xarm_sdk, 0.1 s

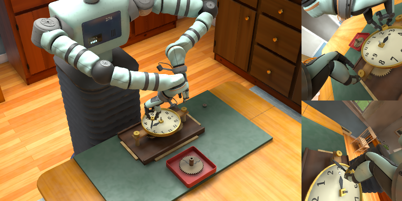R 417 21 143, -1 1 -100, -69 -72 0, 4, tips 13 27 104, 13 50 106, 6 37 53. L 404 193 151, 1 0 -100, -98 21 -1, 16, tips 12 -20 104, 13 -60 105, 5 -37 62. Base. Camera 1453 -682 1264, -64 43 -63, 58 81 -3
right.set_servo_cartesian([416.8, 21.3, 143.1, 179.8, 0.6, -43.8])
right.set_gripper_position(46)
right.move_thumb(12.8, 26.7, 104.3)
right.move_index(13.1, 50.0, 105.6)
right.move_middle(5.7, 37.2, 53.3)
left.set_servo_cartesian([403.5, 193.2, 151.3, -179.7, 0.0, -102.3])
left.set_gripper_position(170)
left.move_thumb(12.2, -19.5, 104.3)
left.move_index(12.9, -59.8, 105.3)
left.move_middle(4.8, -36.8, 62.2)
base.move(0.0, 0.0, 0.0)

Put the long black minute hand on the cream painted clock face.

right.set_servo_cartesian([418.0, 44.6, 142.6, 180.0, 0.0, -21.0])
right.set_gripper_position(0)
right.move_thumb(13.9, 39.6, 100.3)
right.move_index(15.0, 36.9, 101.0)
right.move_middle(5.6, 37.1, 53.9)
left.set_servo_cartesian([399.8, 239.0, 138.0, -179.9, 0.1, -107.8])
left.set_gripper_position(168)
left.move_thumb(12.4, -19.6, 104.3)
left.move_index(12.9, -58.7, 105.2)
left.move_middle(5.2, -36.5, 61.9)
base.move(0.1, 0.0, 0.0)
